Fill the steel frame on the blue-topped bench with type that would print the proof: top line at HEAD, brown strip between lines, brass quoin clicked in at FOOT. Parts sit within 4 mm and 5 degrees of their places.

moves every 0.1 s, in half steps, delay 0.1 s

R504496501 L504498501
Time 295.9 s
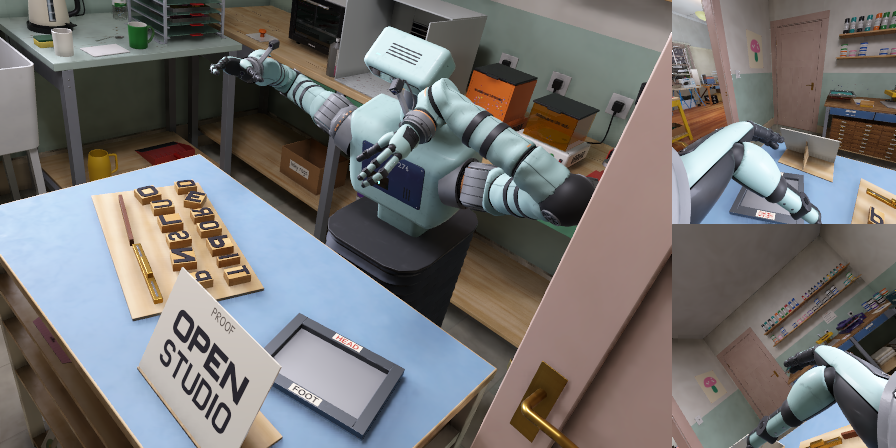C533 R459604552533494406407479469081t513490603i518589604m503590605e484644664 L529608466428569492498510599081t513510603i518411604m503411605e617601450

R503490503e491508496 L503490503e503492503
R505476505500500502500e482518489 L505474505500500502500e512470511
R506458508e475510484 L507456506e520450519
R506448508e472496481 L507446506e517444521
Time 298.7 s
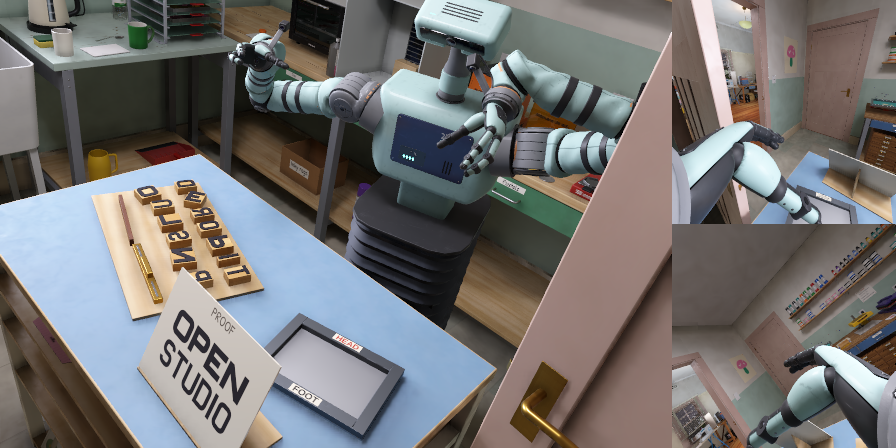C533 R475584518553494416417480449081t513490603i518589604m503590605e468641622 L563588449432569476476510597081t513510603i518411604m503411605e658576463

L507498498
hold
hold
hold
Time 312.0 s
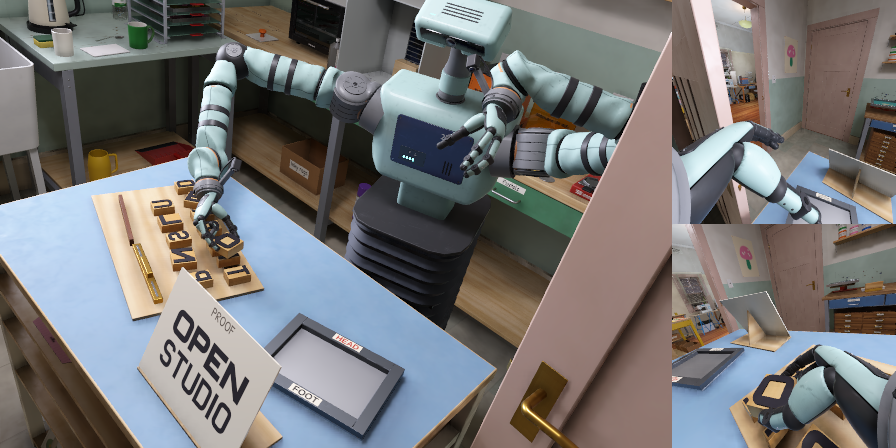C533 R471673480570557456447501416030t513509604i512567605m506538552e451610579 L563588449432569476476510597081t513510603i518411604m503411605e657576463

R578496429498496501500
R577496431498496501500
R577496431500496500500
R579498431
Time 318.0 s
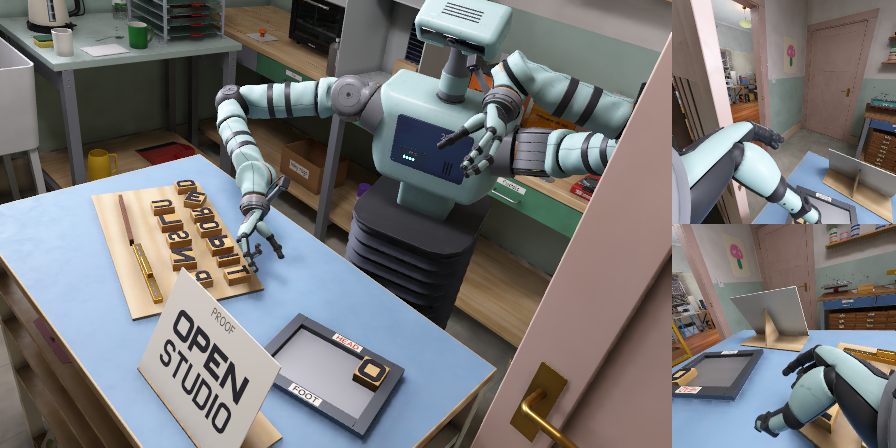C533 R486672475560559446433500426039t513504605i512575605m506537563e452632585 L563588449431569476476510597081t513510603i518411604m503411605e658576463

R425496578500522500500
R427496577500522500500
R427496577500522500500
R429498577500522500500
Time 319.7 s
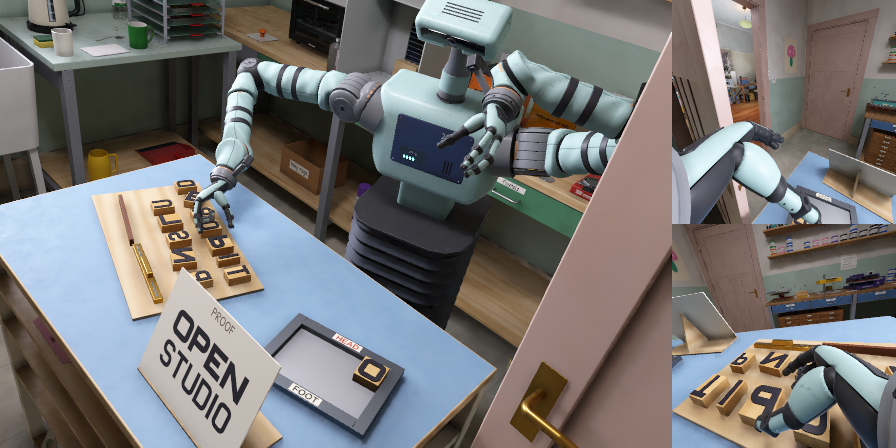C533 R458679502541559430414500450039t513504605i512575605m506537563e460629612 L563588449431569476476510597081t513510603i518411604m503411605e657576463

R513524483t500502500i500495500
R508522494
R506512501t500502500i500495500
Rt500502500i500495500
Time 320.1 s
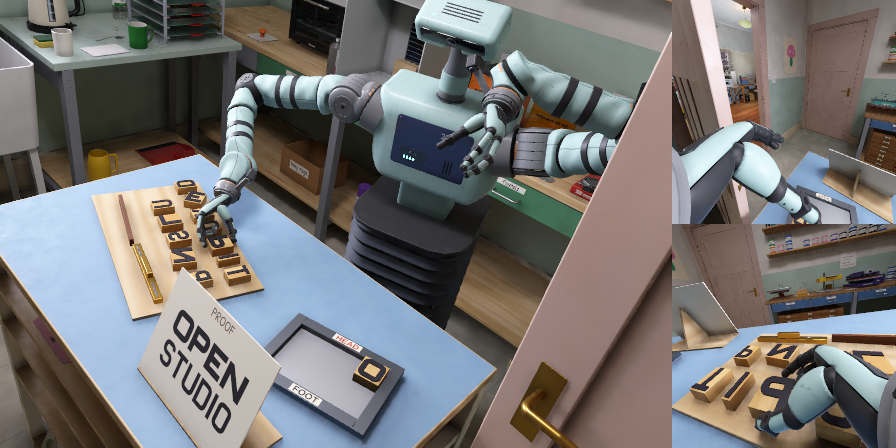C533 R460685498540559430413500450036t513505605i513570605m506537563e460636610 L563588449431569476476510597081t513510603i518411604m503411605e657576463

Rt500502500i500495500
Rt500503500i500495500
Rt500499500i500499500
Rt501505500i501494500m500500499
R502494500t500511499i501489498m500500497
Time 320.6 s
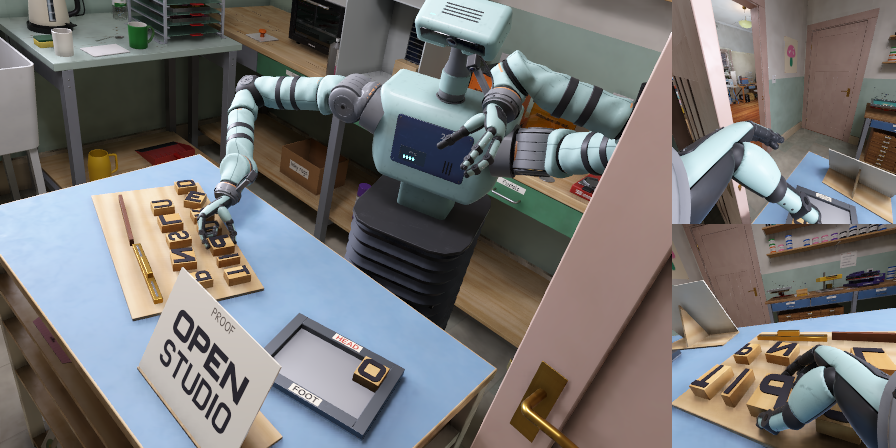C533 R460685498540559430413500450033t513506605i512566605m506537563e460636610 L563588449431569476476510597081t513510603i518411604m503411605e657576463

R502480500t501514499i502487498
R504464501i501488498m500500497
R510452502496506499500t501515499i501486498m500500497
R516448504493514496500
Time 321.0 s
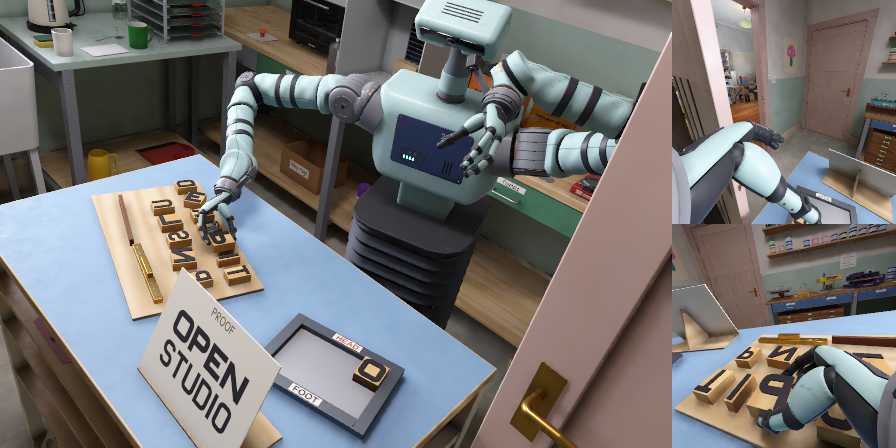C533 R461680498540559430413500451031t513507605i513565605m506537559e459632611 L563588449431569476476510597081t513510603i518411604m503411605e657576463

R524462504487522495500m500500497
R532480504483528494500e540600520
R536490505481530493500e566636516
R534496504481532495500m500500498
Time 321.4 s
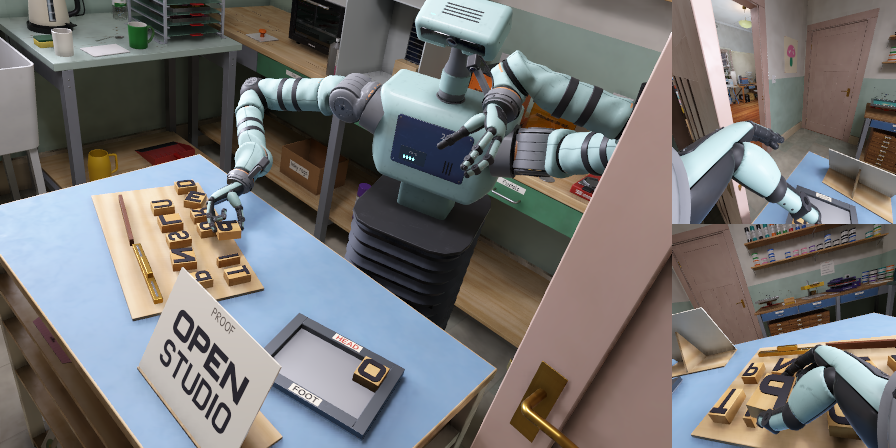C533 R466673499528550418405500467031t513507605i512564605m506537556e468650616 L563588449431569476476510597081t513510603i518411604m503411605e657576463

R536498503482532498500e574614492
R539498501482532498500e577600480
R539498501486534499500m500501498e586598470
R541498502490536500500e593590459
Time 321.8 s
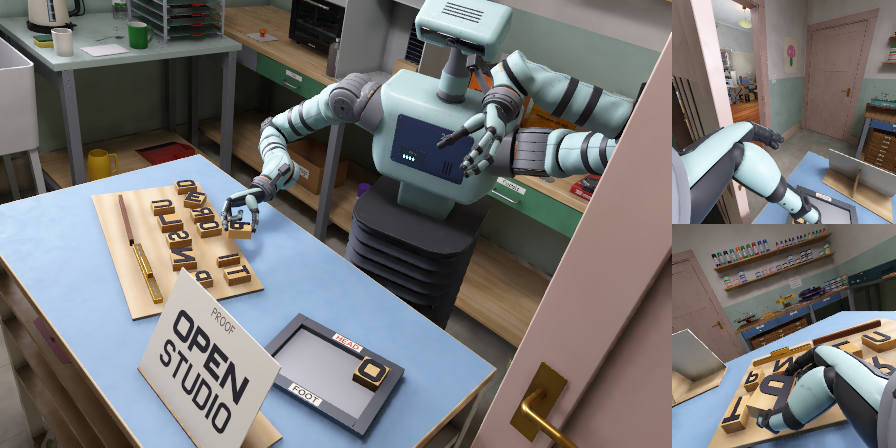C533 R473673499507538408400500492031t513507605i512564605m506537554e486673612 L563588449431569476476510597081t513510603i518411604m503411605e657576463

R543498500496536499500
R541498500500536500500
R542498498506534500500
R540500498511534497500
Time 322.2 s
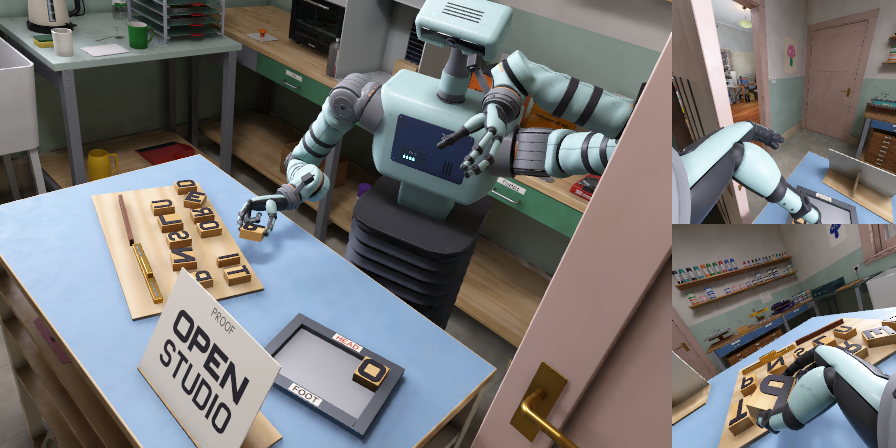C533 R481673499481536409402500520031t513507605i512564605m506538553e508689600 L563588449431569476476510597081t513510603i518411604m503411605e657576463

R536500497514534495500e587532425
R535500499516532494500
R533502498516530492500
R532502498516530492500e569504429
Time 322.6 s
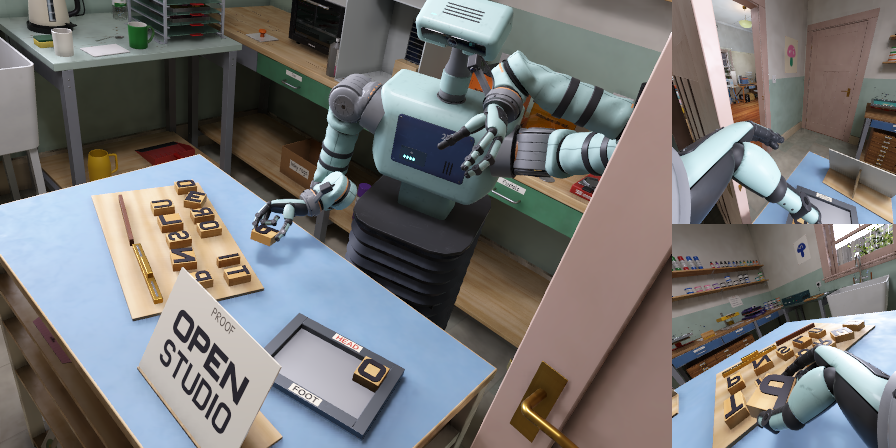C533 R488674499462547421410501544031t513507605i512564605m506538553e527694584 L563588449431569476476510597081t513510603i518411604m503411605e657576463

R530500497516528492500e547498434
R523498498512524493500e536496445
R516498500508518494500e526494461
R512498501505510495500e517496473
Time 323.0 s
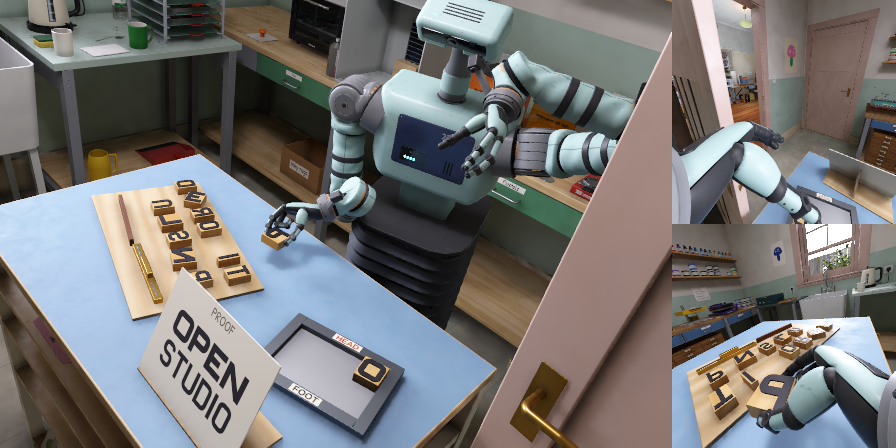C533 R494675498450557435421500561031t513507605i512564605m506538553e536693572 L564588448431569476476510597081t513510603i518411604m503411605e657576463

R506498501503504497500e508498485
R501498502502502499500
hold
hold
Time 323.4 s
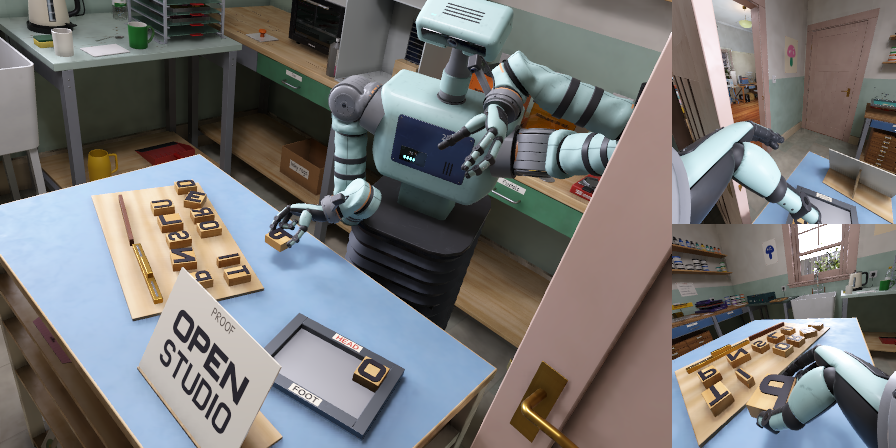C533 R495675498449560438423500564031t513507605i512564605m506538553e537693570 L564588449431569476476510597081t513510603i518411604m503411605e657576463

hold
hold
R497500503
R495500505
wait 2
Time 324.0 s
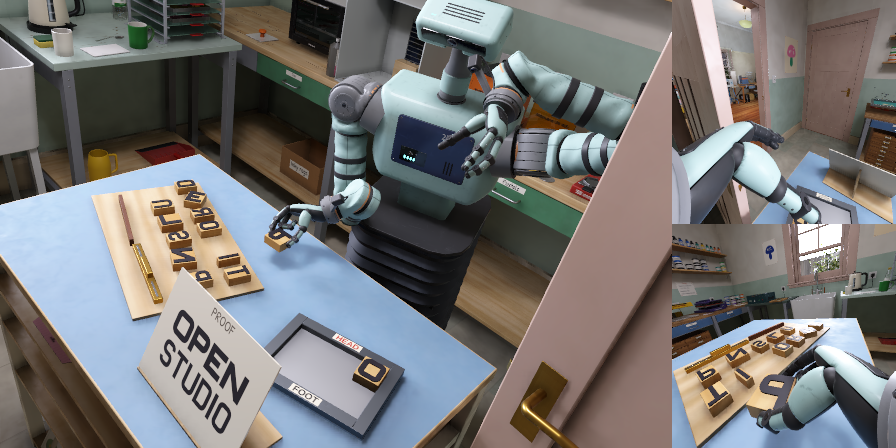C533 R494675499449560438423500564031t513507605i512564605m506538553e537693571 L564588449431569476476510597081t513510603i518411604m503411605e657576463

hold
R501514502e487502509
R501530502e475504518
R500536502e472504520
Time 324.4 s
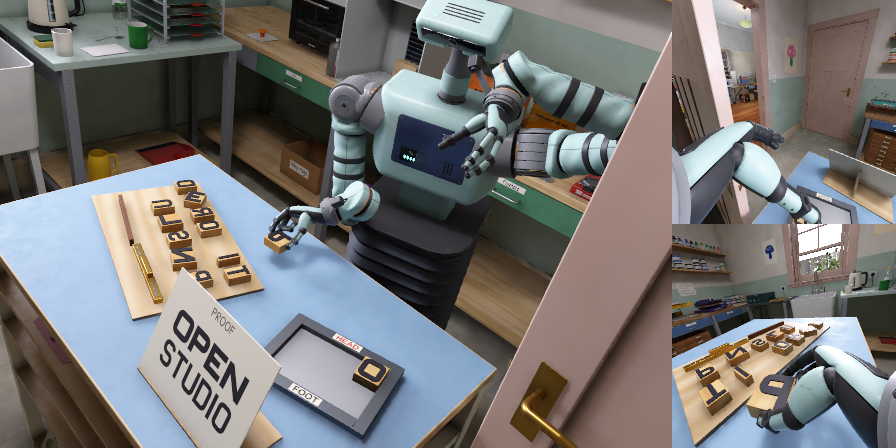C533 R495679499449560438423500564031t513507605i512564605m506538553e534693573 L564588449431569476476510597081t513510603i518411604m503411605e657576463

R500538502498500500500e481504520
R500530502
R500518502t500512499i501489498
R501510502t500504500i500496500
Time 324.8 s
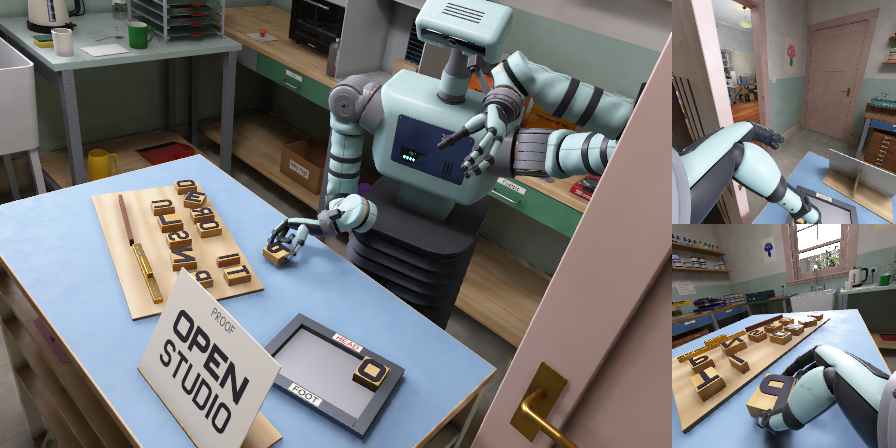C533 R494686499449559438423500564031t513507605i512564605m506538553e532694576 L563588449431569476476510597081t513510603i518411604m503411605e657576463

R501504502t500499500i500501500
Rt500499500i500501500
Rt500498500i500502500
Rt500498500i500502500
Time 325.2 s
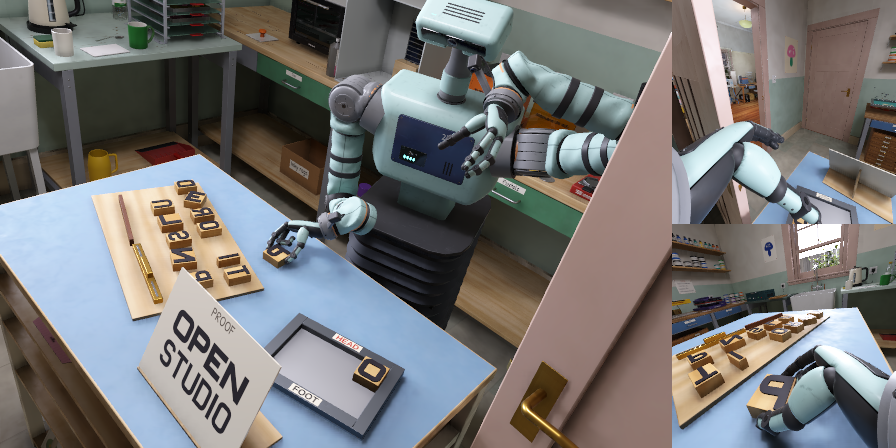C533 R494687499449559438423500564034t512505605i512567606m506538553e532694577 L564588449431569476476510597081t513510603i518411604m503411605e657576463

Rt500495500i500506500m500500501
R500498502t500497500i500507500m500499505
Rt500499500m500498506
Rt501502500i501502500m500499506
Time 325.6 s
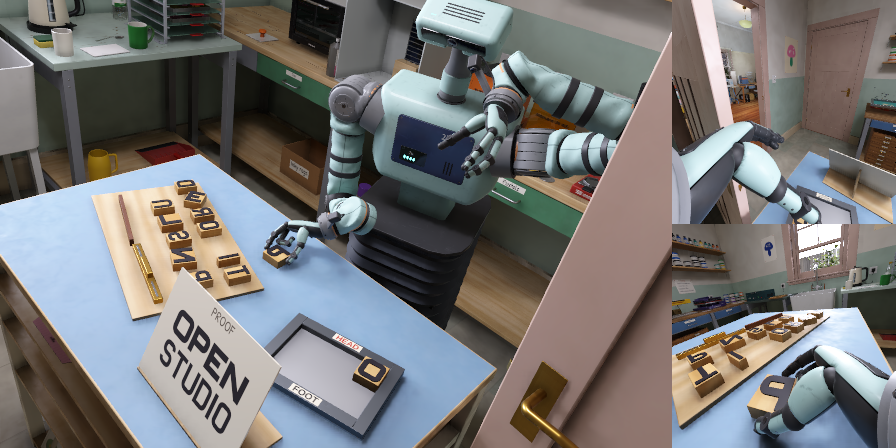C533 R494687499449559438423500564040t512502605i512573606m506537557e532694577 L564588449431569476476510597081t513510603i518411604m503411605e657576463

Rt501503500m500500505
R500494502t500503500
R500480502
R500468502500498500500t499500500i500501500m500500501e491500485
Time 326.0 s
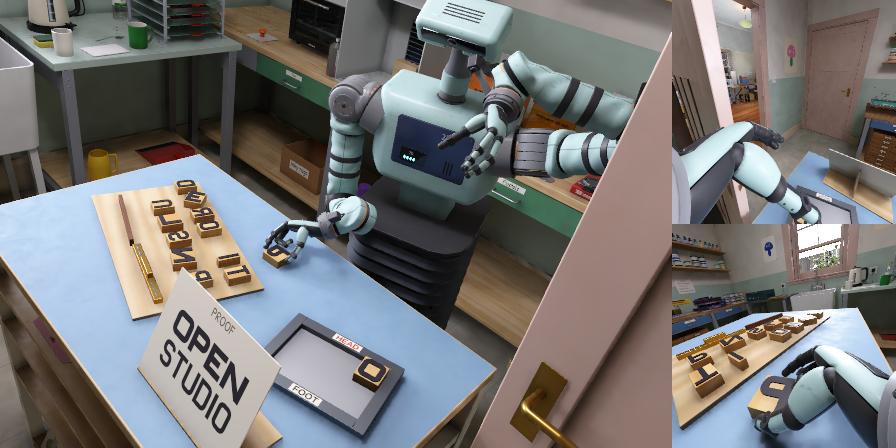C533 R494685499449559438423500564038t513505605i513573606m506537562e532694576 L563588449431569476476510597081t513510603i518411604m503411605e657576463

R495466497500488500500t500499500e471500491
R488470491500478500500e456500501
R485482492500470500500
R489492495500464500500
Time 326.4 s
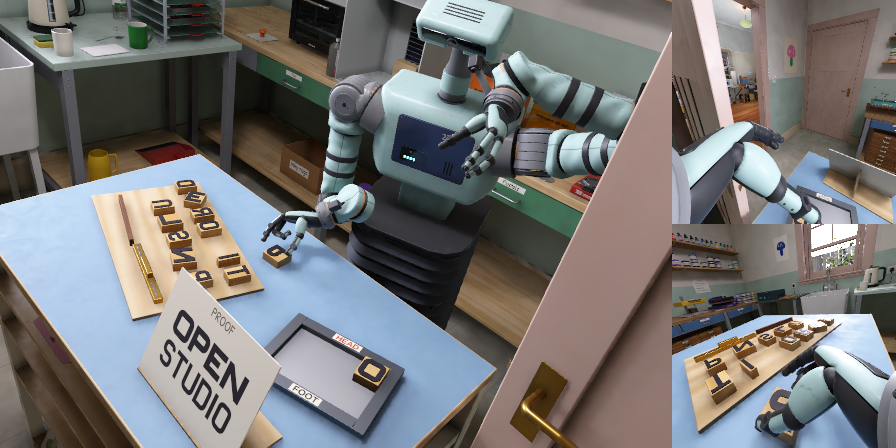C533 R493680497459560431414500551039t513504605i513574606m506536562e523694577 L564588448431569476476510597081t513510603i518411604m503411605e658576463

R490496500500462500500
R491496502500462500500e449494547
R494496500500462500500e465492549
R494496500498462500500
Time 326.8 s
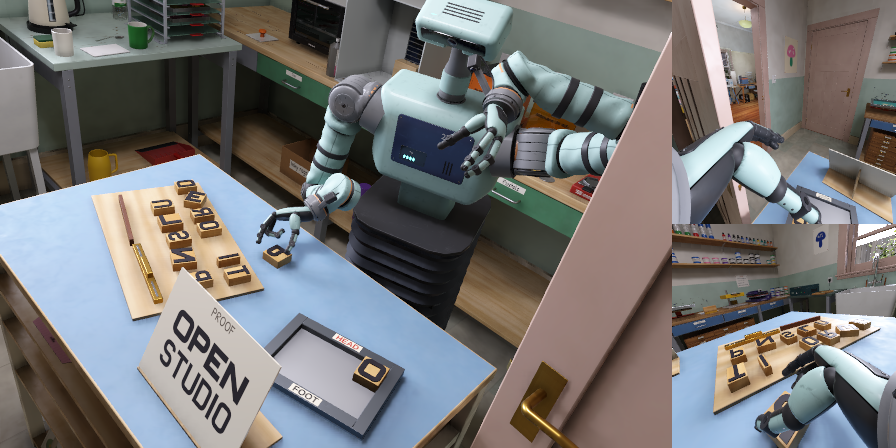C533 R492679496481560422403500524039t513504605i513574606m506536562e513692587 L563588449431569476476510597081t513510603i518411604m503411605e658576463

R495496503498464500500
R493498502500464500500
R494498500500462500500
R494496500500462500500
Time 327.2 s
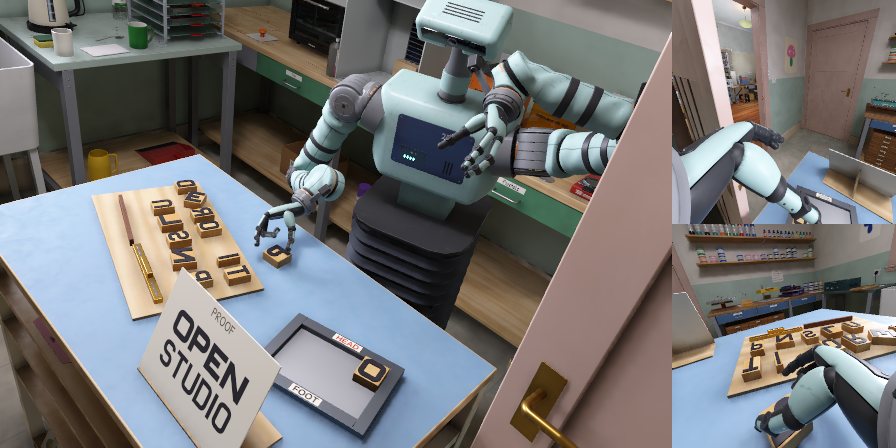C533 R491679495503560420400500496039t513504605i513574606m506536562e498686597 L563588449431569476476510597081t513510603i518411604m503411605e658576463

R494496500500462500500
R494498500498462500500e419436537
R494496499498462500500
R494496499500464500500
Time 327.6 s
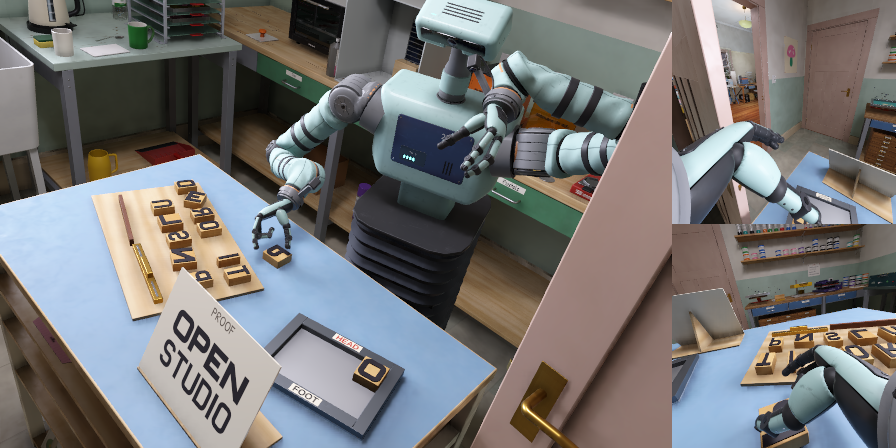C533 R490679495526559424405500467039t513504605i513574606m506536562e481673605 L563588449431569476476510597081t513510603i518411604m503411605e657576463

R494496499500464500500
R494498499500462500500e437416513
R496498499500462500500
R497498497500462500500
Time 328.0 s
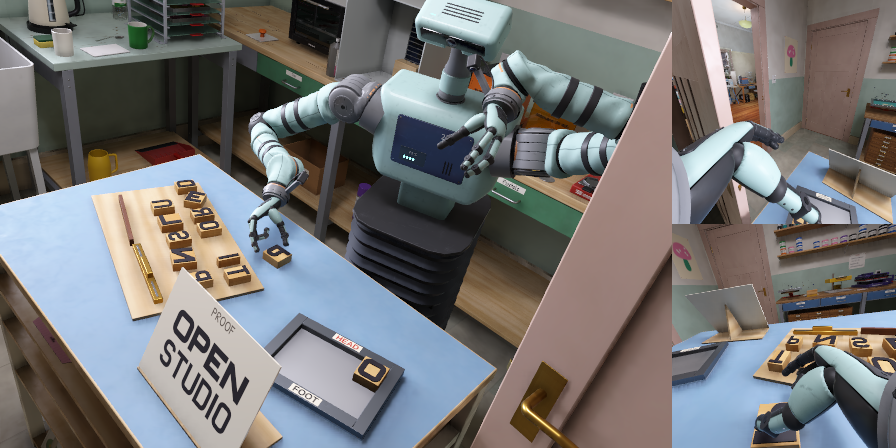C533 R490679495546560435418500442039t513504605i513574606m506536562e468656608 L563588449431569476476510597081t513510603i518411604m503411605e657576463

R495498497500462500500
R495496497500462500500
R497496495500462500500
R497496495500462500500
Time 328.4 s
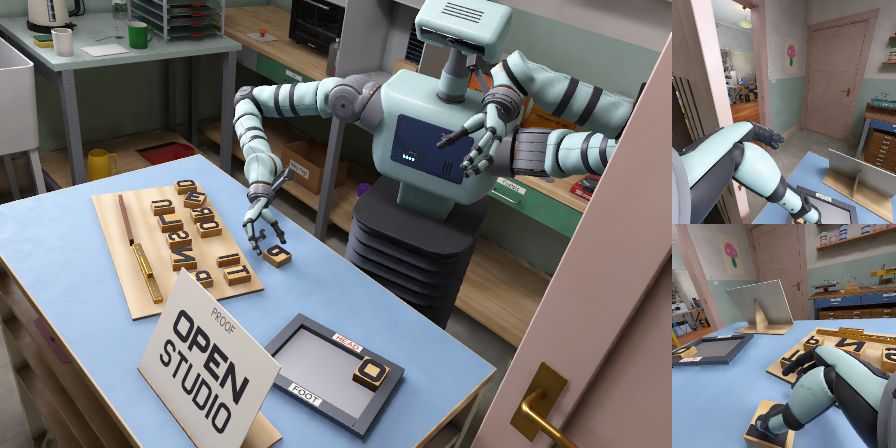C533 R490679494563560451439500421039t513504605i513574606m506536562e458637603 L563588449431569476476510597081t513510603i518411604m503411605e657576463

R497496497500466500500
R495498497500472500500
R495498497500474500500e482412432
R495496497500470500500
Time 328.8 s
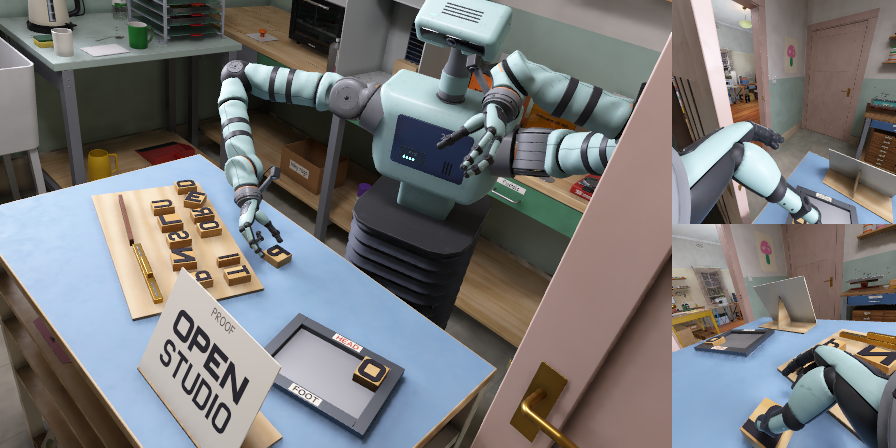C533 R489679493573559466458499409039t513504605i513574606m506536562e452617590 L563588449432569476476510597081t513510603i518411604m503411605e658576463

R498496500502468500500
R500498498501466502500
R501498496501462502500
R501498496502460500500
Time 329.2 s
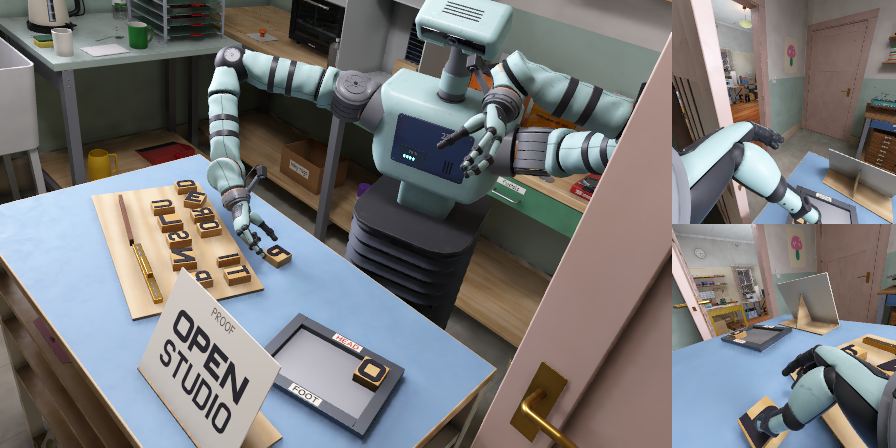C533 R489679493579560486484499401039t513504605i513574606m506536562e451608578 L563588449431569476476510597081t513510603i518411604m503411605e658576463

R501498496502462500500
R501498494502462500500
R501496494500462500500
R501496494500464502500
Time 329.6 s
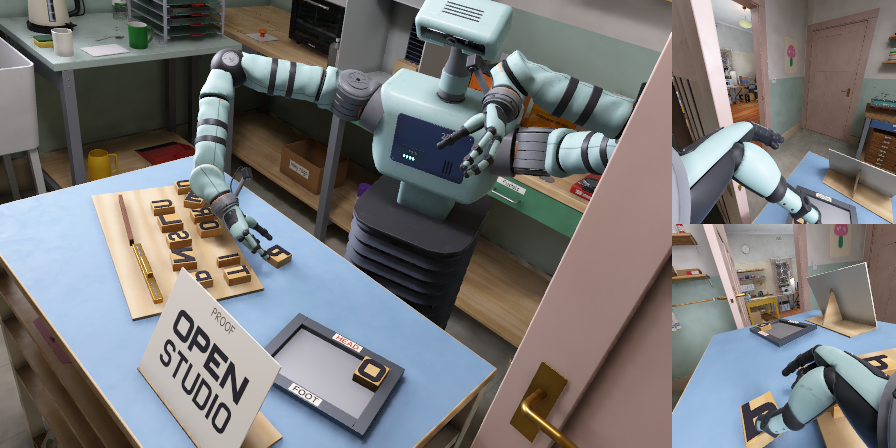C533 R488679493580560510513499401039t513504605i513574606m506536562e451608567 L563588449431569476476510597081t513510603i518411604m503411605e658576463

R503498495500464502500
R503496495500462500500
R503496495500462500500
R503496495500464500500
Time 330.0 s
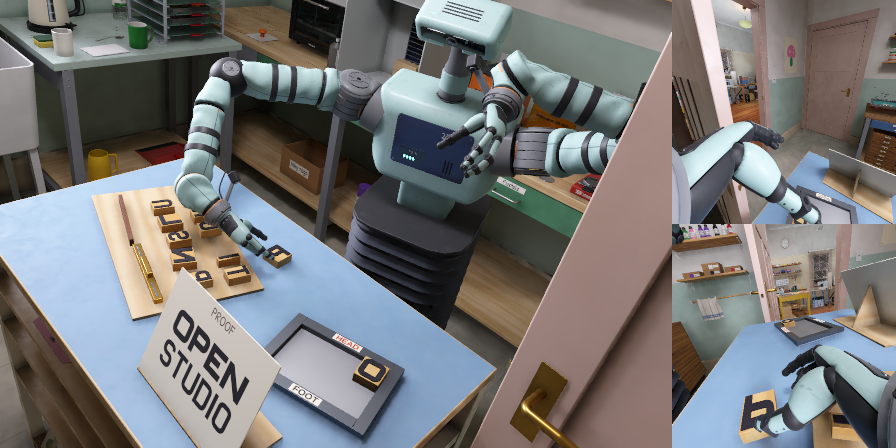C533 R488679492573560532541500409039t513504605i513574606m506536562e453610556 L563588449431569476476510597081t513510603i518411604m503411605e658576463

R503496495500464500500
R505496497500462500500
R505496497500462500500
R503498497500466500500
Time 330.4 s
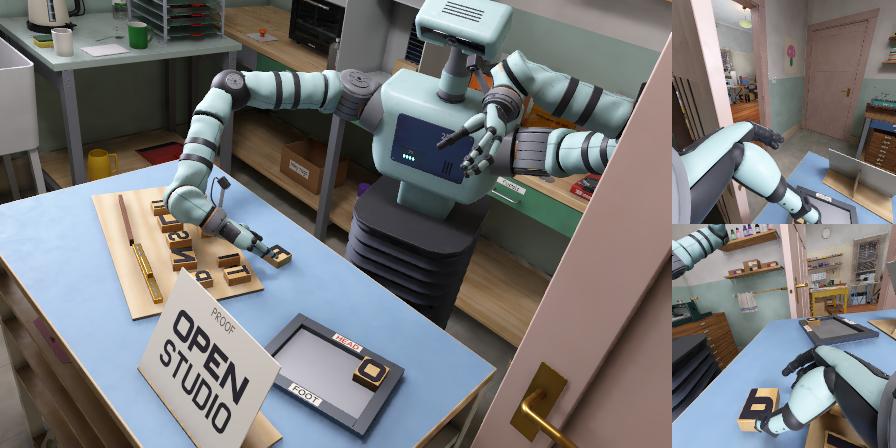C533 R488679491561560552565499424039t513504605i513574606m506536562e457613544 L563588449431569476476510597081t513510603i518411604m503411605e658576463

R505498497500472502500
R504496499500480502500
R504496501500486500500
hold
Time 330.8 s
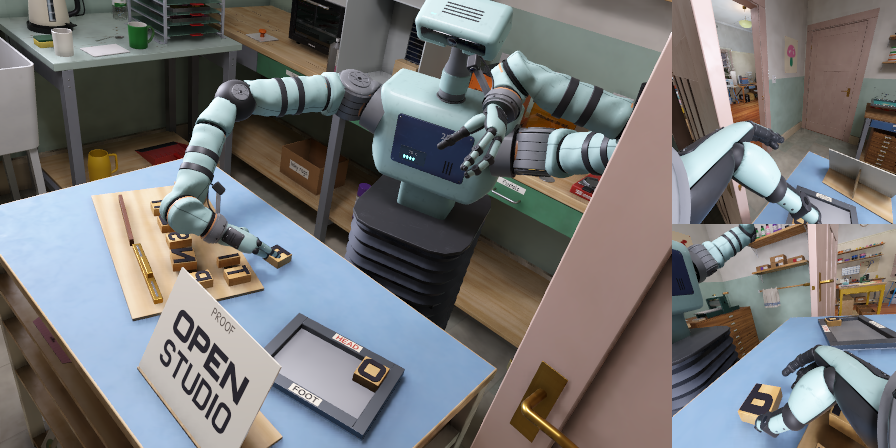C533 R488679491552560561577499436039t513504605i513574606m506536562e461615537 L563588449431569476476510597081t513510603i518411604m503411605e658576463

hold
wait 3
R504496501
hold
hold
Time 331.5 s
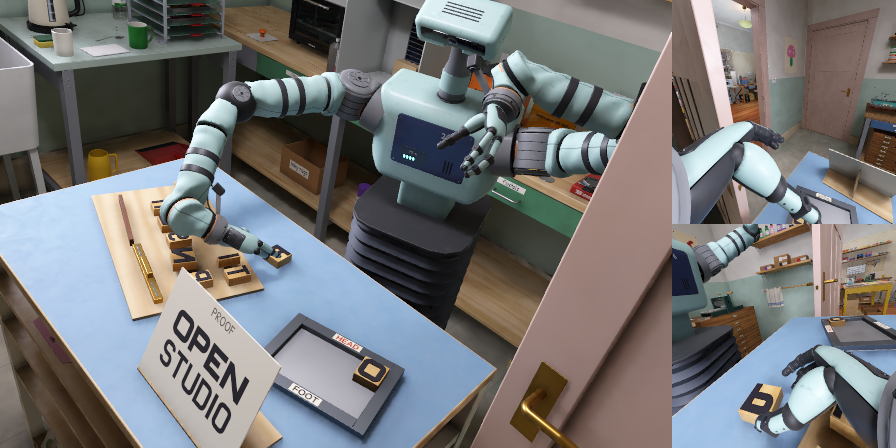C533 R488679491551560561577499436039t513504605i513574606m506536562e461615537 L563588449431569476476510597081t513510603i518411604m503411605e658576463

hold
R513504514
R523512524500498500500
R526518527
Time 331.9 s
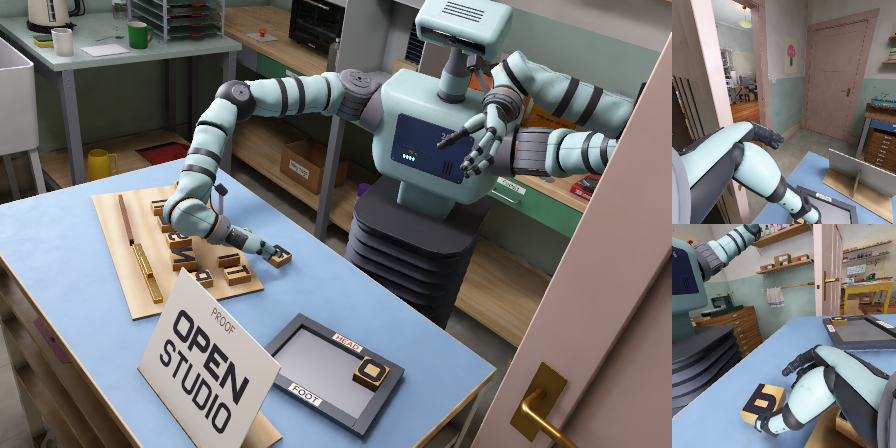C533 R491680493551560562577500437039t513504605i513574606m506536562e460615539 L563588449431569476476510597081t513510603i518411604m503411605e658576463

R525522525t500502500i500499500
R517522516t500504500i500497500
R506520508
R501512502t500504500i500497500
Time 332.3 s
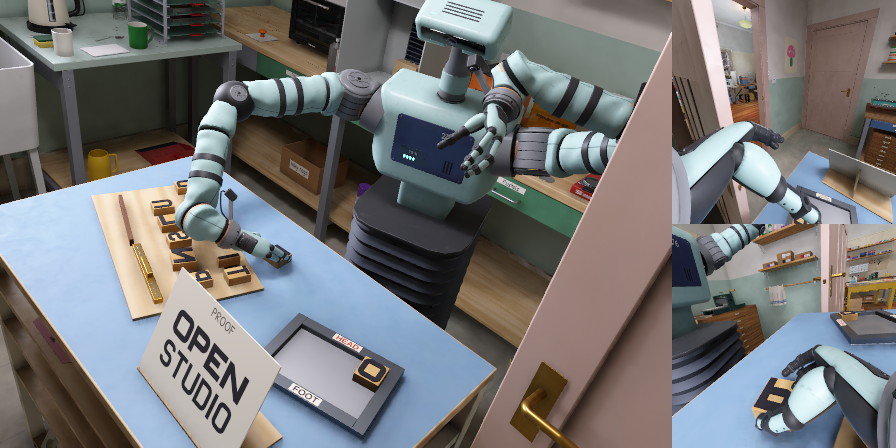C533 R494686497551560562577499437035t513507605i513572606m506536562e459617540 L563588449431569476476510597081t513510603i518411604m503411605e658576463

Rt500503500i500496500
Rt500503500
Rt500503500i500496500
Rt500501500i500499500
Rt500506499i500494499m500500499
R501494502t501511499i501489499m500500497
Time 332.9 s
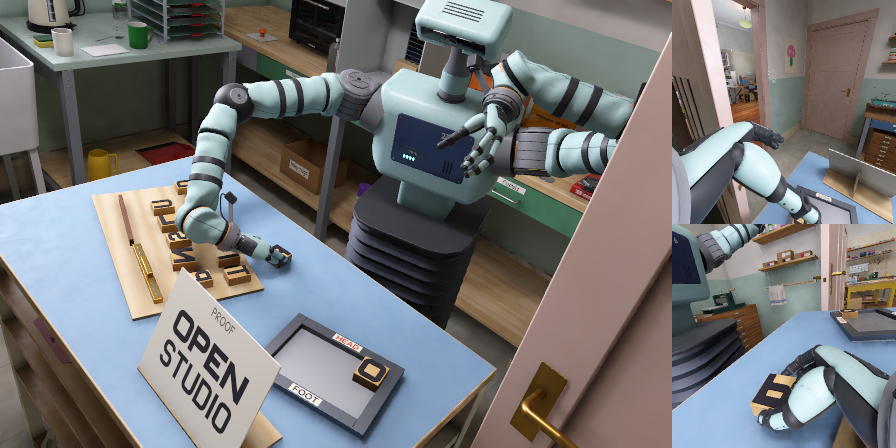C533 R494686497551560562577499437031t513509605i513569606m506536562e459617540 L563588449431569476476510597081t513510603i518411604m503411605e658576463

R501482502t501513499i501487499
R502466500t501515498i501485498m500500497
R508450494502504500500m500500497
R513442481502512500500t501515498
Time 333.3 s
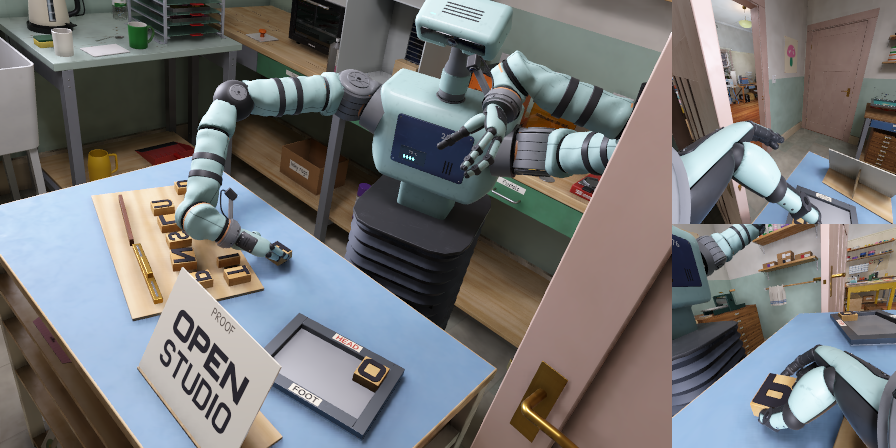C533 R494682496551560562577500436029t513510604i513568605m506537559e458613541 L563588449431569476476510597081t513510603i518411604m503411605e658576463

R521454464500522500500m500500497
R529474450500530500500
R531488442500536500500
R531494440498536500500m500500498
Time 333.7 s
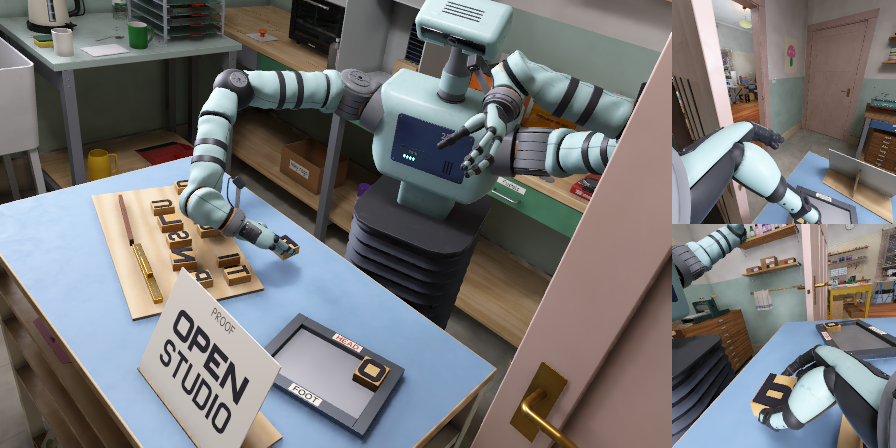C533 R499674487561560552564501423029t513510604i512567605m506537556e458610542 L563588449431569476476510597081t513510603i518411604m503411605e658576463

R533496442498536500500
R535498443500536500500
R535498443498538500500m500501499
R533496442498538500500
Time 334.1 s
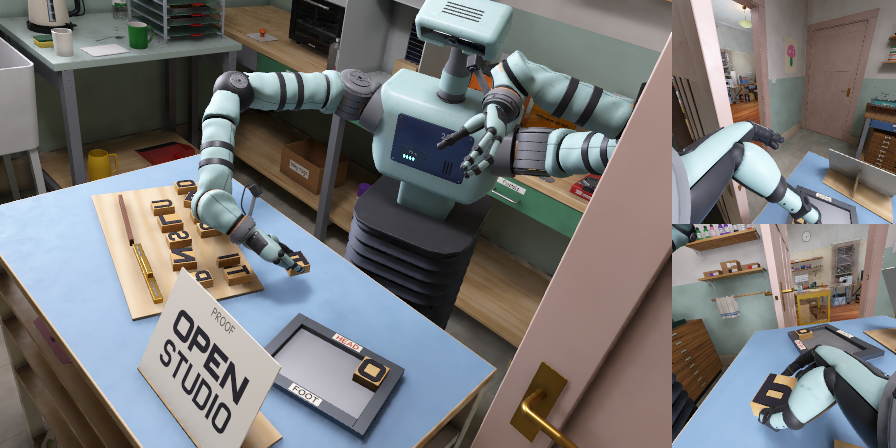C533 R507674473573560534542501409029t513510604i512567605m506537554e459611540 L563588449431569476476510597081t513510603i518411604m503411605e658576463

R533496442500536500500
R535498443498536500500
R535498443498538501500
R535496443500538502500
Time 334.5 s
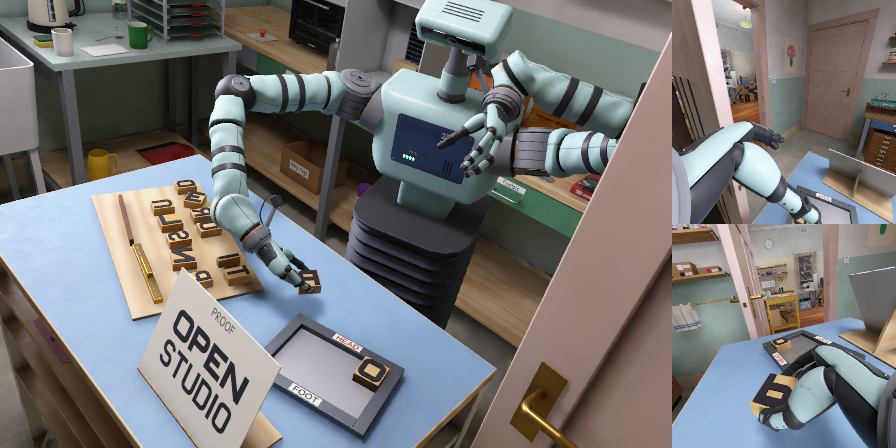C533 R514674459579559513516500401030t513510604i512567605m506538553e461612537 L563588449431569476476510597081t513510603i518411604m503411605e658576463

R537496443500536500500
R537498443498536500500
R535498443498538501500
R537496441498538501500
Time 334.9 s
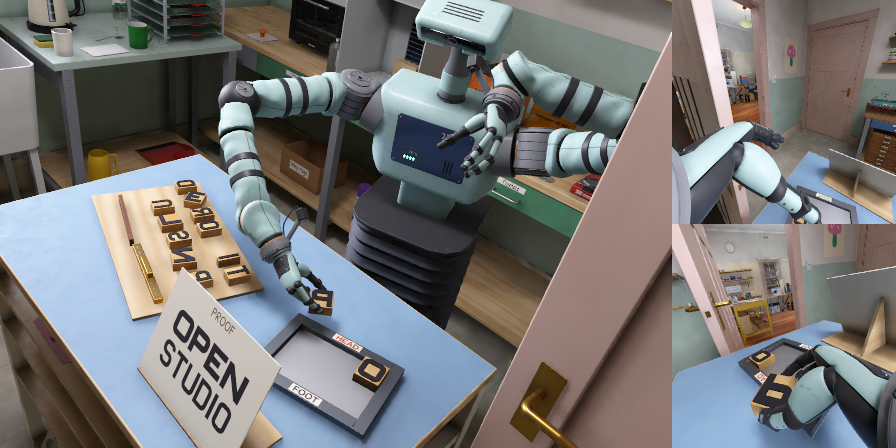C533 R522674445580560491489500401030t513510604i512567605m506538553e465614531 L563588449431569476476510597081t513510603i518411604m503411605e658576463

R537498443500536500500
R536500445500536500500
R533504451498532501500e532538465
R529510458498526501500e530548472
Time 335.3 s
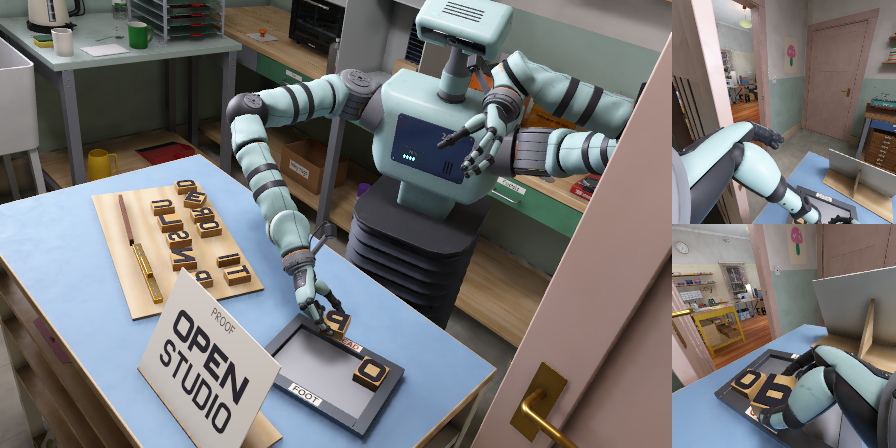C533 R529674431575560471463500407030t513510604i512567605m506538553e471619523 L563588449431569476476510597081t513510603i518411604m503411605e658576463

R519514474500518500500e523544483
R509514488500512500500t500515498m500500499
R503512497
R502504500
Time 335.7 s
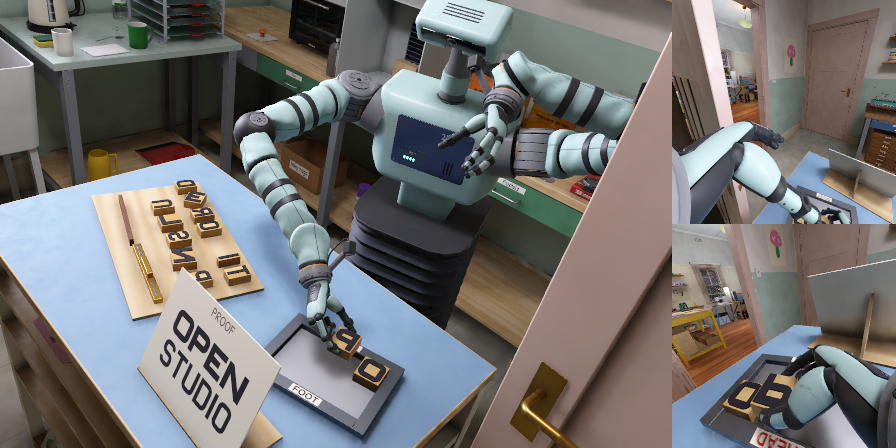C533 R532677426571560462452501412030t512510604i512567605m506538553e475626521 L563588449431569476476510597081t513510603i518411604m503411605e658576463

R502500500e502514500
hold
hold
hold
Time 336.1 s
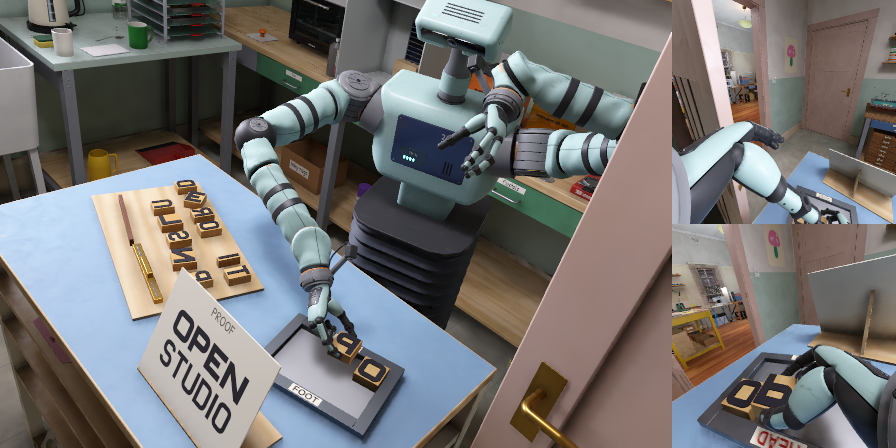C533 R533678425570560462452500412029t512510604i512567605m506538552e475628521 L563588449431569476476510597081t513510603i518411604m503411605e658576463

hold
hold
R507502498500502500500
R513508491500504500500
R512510493
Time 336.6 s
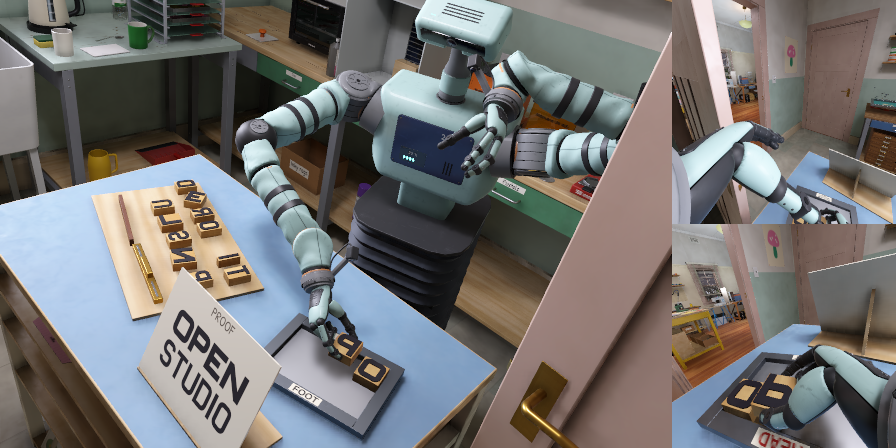C533 R534679424570560461451500413029t512510604i512567605m506538552e476629520 L563588449431569476476510597081t513510603i518411604m503411605e658576463

R511510497
R506510500
R504510501
R501510502
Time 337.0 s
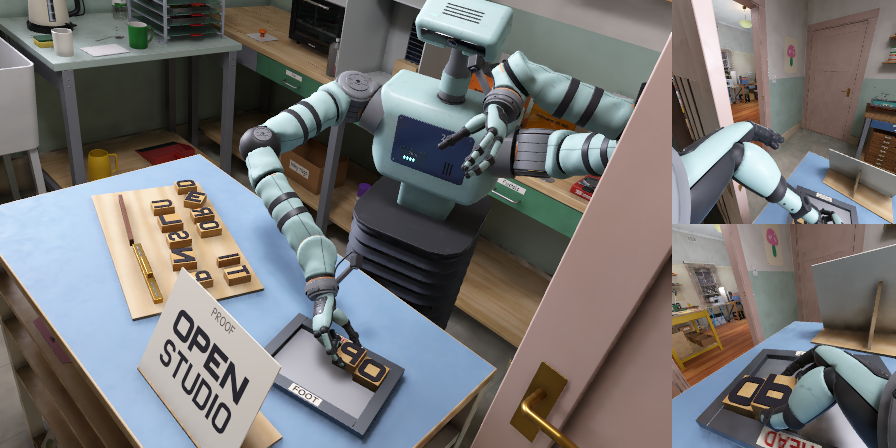C533 R535682423570560461451500413029t512510604i512567605m506538552e478632519 L563588449431569476476510597081t513510603i518411604m503411605e658576463

R500510502t500511499i501489499
R500508502t500504500i500496500
Rt500499500i500501500
R501500502t499499500i500501500
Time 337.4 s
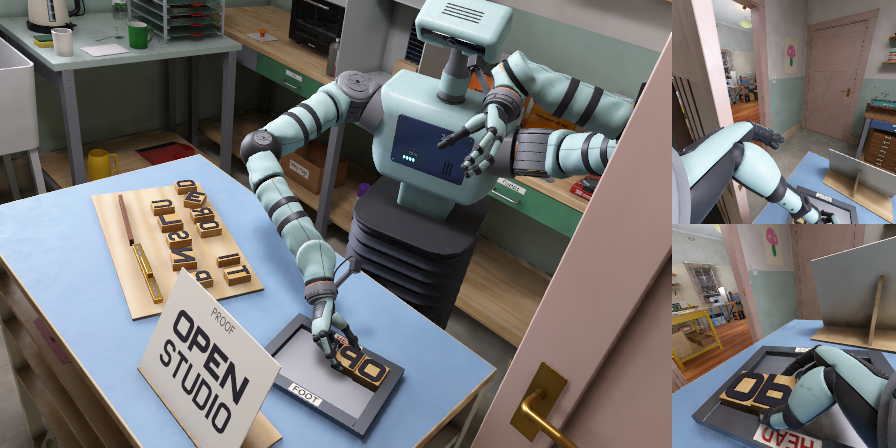C533 R535684423570560461451500413031t513510604i512569606m506538552e478634519 L563588449431569476476510597081t513510603i518411604m503411605e658576463

R501500502t499498500i500501500
Rt498497500i500502500
Rt498494500i500504500m500500502
Ri501504500m500499505
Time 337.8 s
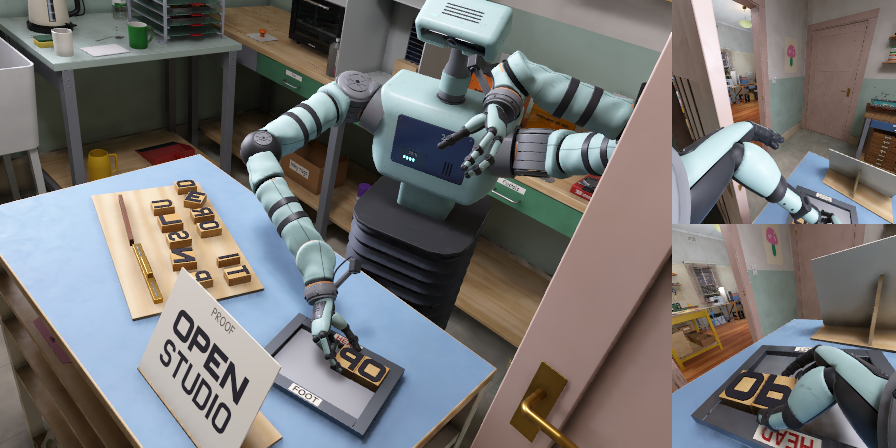C533 R535684423570560461451500413034t514508605i512572606m506538553e478634519 L563588449431569476476510597081t513510603i518411604m503411605e658576463

Rt498494500i501502500m500498506
Rm500499506
Rt497496500m500500505
hold
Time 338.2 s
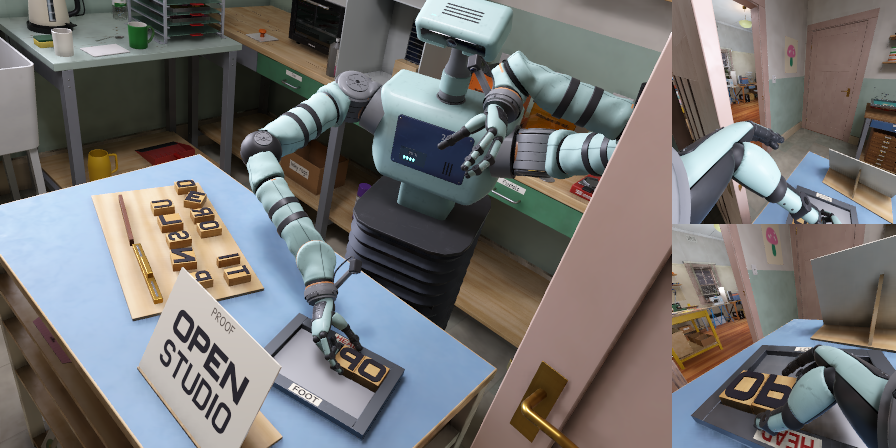C533 R535684423570560461451500413038t514504605i513574606m506536560e478634519 L563588449431569476476510597081t513510603i518411604m503411605e658576463

Rm500501502e502520507
Rt496499499e502540515
Rt496500499m500500501e504550517
Re508556518
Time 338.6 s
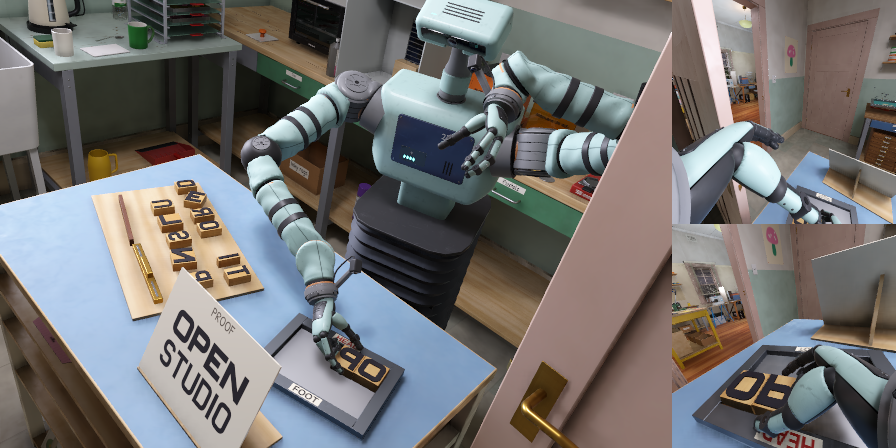C533 R535684423570560461451501413040t514503604i513574606m506537562e479640522 L564588449431569476476510597081t513510603i518411604m503411605e658576463

Rt496501500e512556519
Rt496501500
hold
Rt496502500
